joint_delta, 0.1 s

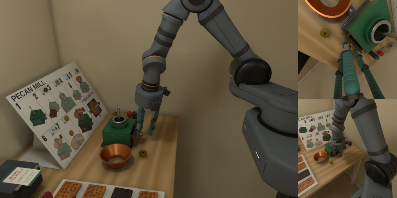R joints 55 -56 33 125 -25 17 -74, 499 -150 54, 15 -9 -99, 99 1 15, 44. Torso joints 809. Camera 361 590 544, 14 -90 -42, -99 -16 0

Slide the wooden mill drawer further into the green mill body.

R487517508477513514476500
